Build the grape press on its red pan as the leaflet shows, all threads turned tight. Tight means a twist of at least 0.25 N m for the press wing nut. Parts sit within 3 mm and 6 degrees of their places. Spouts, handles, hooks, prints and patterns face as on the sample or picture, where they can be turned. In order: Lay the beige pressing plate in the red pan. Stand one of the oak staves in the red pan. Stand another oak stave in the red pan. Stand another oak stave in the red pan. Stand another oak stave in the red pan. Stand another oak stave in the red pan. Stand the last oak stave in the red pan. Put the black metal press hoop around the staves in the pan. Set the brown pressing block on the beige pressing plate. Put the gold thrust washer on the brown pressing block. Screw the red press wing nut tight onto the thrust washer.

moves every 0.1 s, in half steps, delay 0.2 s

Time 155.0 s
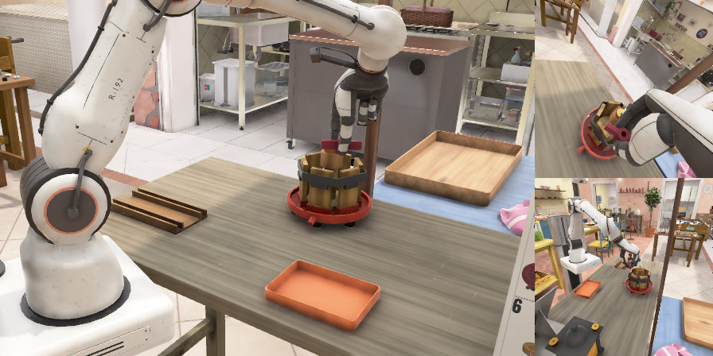C522 R542593539493600499498501600021t522545677i534587678m509587678r486561579l469560572e461508458

R494482566501462504500
R495504552501470504500
R497518528502484502500
R496520509
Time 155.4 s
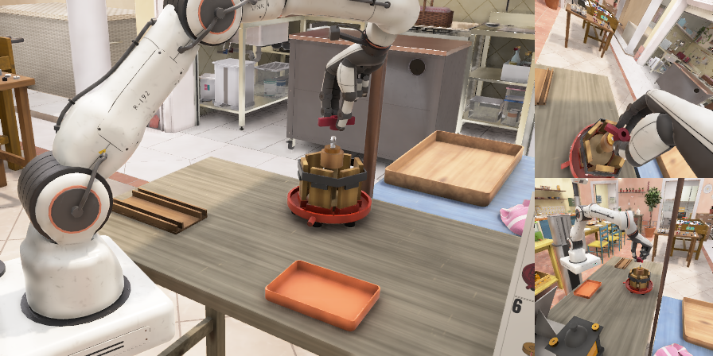C522 R541586554492600496468501595021t522545677i534587678m509587678r486561579l469560572e473520470

R498510498
R501502496
hold
R500498498502500500500
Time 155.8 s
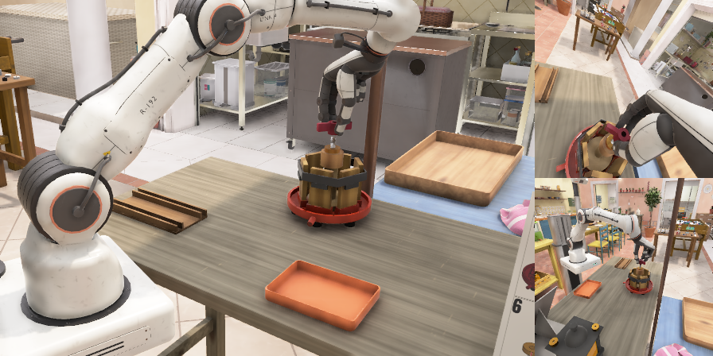C522 R540590557492600496464501593021t522545677i534587678m509587678r486561579l469560572e477524473

hold
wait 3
R499496496
hold
hold
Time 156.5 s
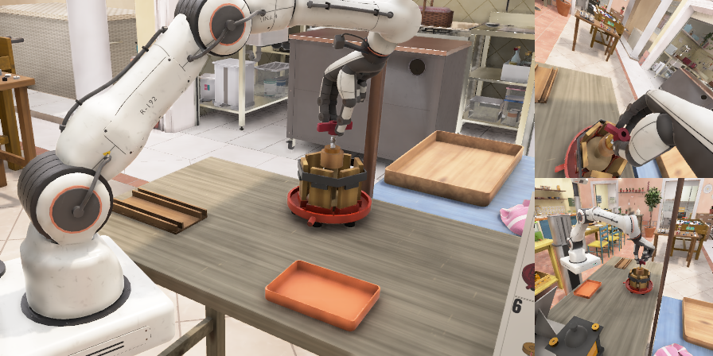C522 R540590557491600497464500593021t522545677i534587678m509587678r486561579l469560572e477524473

hold
R496502497500500498500
R496506497501500496500
R494506499
R496506499500500498500
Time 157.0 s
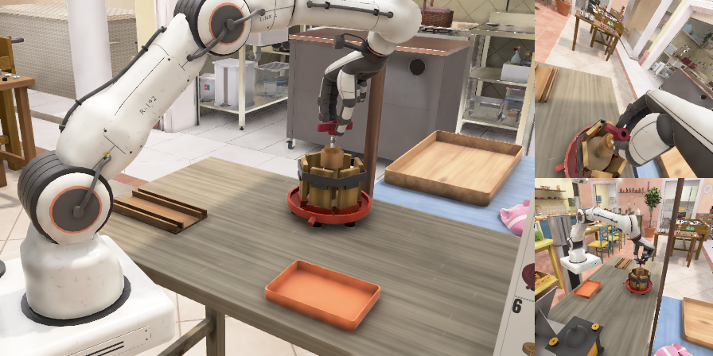C522 R540590557492600497464500593021t522545677i534587678m509587678r486561579l469560572e476524473

R498506500
R498504498
R498506498
R498506498
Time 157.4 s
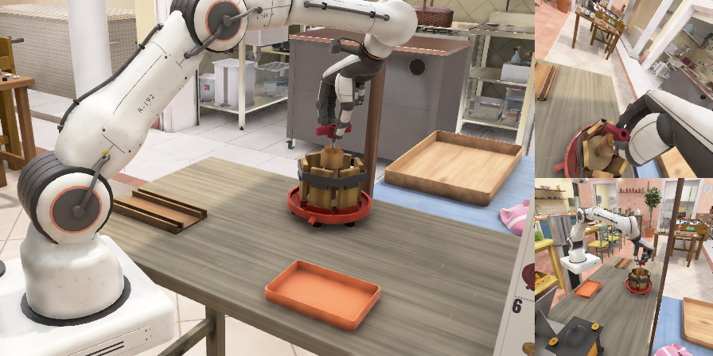C522 R540592557494600497464500593021t522545677i534587678m509587678r486561579l469560572e475523473

hold
hold
R498498498
hold
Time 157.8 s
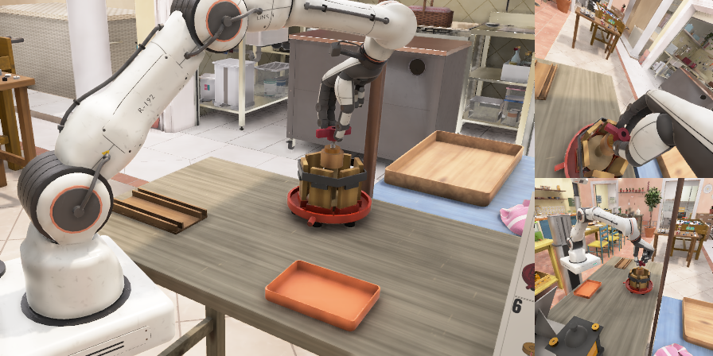C522 R540594557494600497464500593021t522545677i534587678m509587678r486561579l469560572e475523473

hold
R499502496
R499506496
R498506498
R498506498500502500500
R499504496500510500500
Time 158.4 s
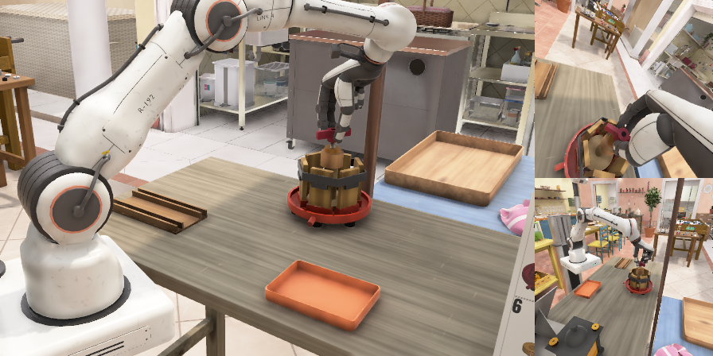C522 R540595557494600497464500593021t522545677i534587678m509587678r486561579l469560572e475523473

R499500496500522500500
R499498496500542500500
R499498496500560500500
R499498496500568498500
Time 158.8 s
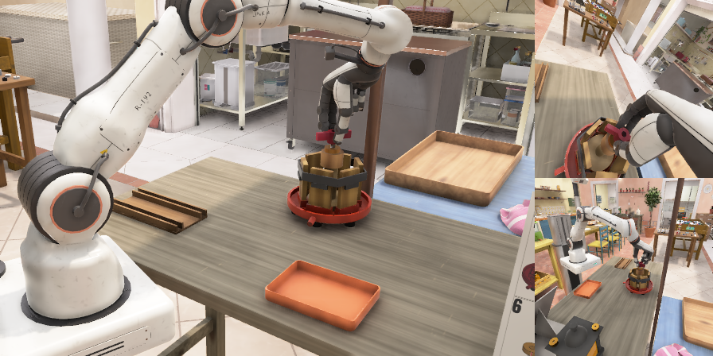C522 R540596557493600498475500597021t521545676i534587678m509587678r486561579l469560572e473521471

R497498495500568498500t503514496i498493498
R497498495502550498500
R499498496500532498500
R499498496500516498500
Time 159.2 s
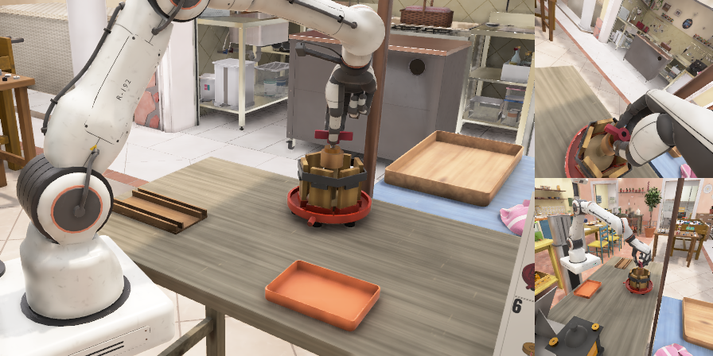C522 R540596557492600501522501597021t521545676i534587678m509587678r486561579l469560572e462510465

hold
hold
R500498500t502511497i499494498m500493497
R499498504t501504499i500498499m500498499
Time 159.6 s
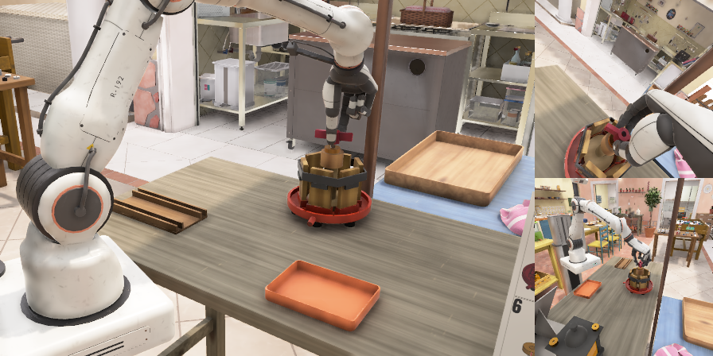C522 R540596557493600503532500595021t522546676i533587678m509587678r486561579l469560572e458508463

R499498506498500498500t500499500i500501500m500501500
R499498506499498496500i500502500m500502500
R490498510499484494500t500500499i500503500m500503500
R479498517501470494500t500500499i500504500m500503500
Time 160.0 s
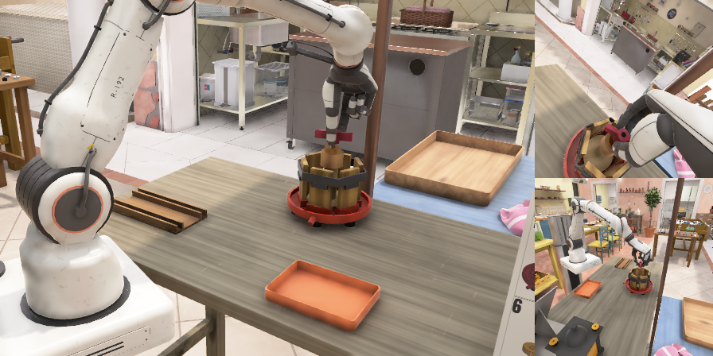C522 R540596558494600502532500595024t522542677i533587678m509587678r486561579l469560572e458508464

R466498529501464496500t501498499i500506500m500507500r500499502l500499502
R459498537501464496500t501493499i500511500m500511500r500496504
R457498547499464496500t501487499i500515500m500515500r500498508l500498505
R462498552499462496500t500481499i500517500m500516500r500499506l501497508
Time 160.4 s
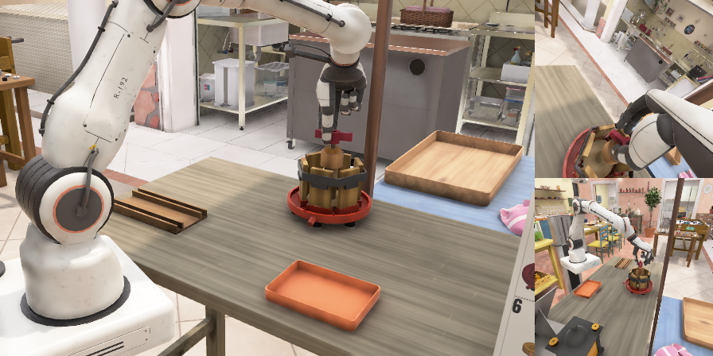C522 R535596562498600500511500599036t522536677i533593678m509593678r486560581l469559573e459509466

R484498556500462498500t500478499i500517501m500517500r500500504l501499505
R508500556502462500500t500483499r500500503l500501504
R531500540502462502500t499490499r500500503l501500502
R548500515502466502500t497497500r500500503l500500502
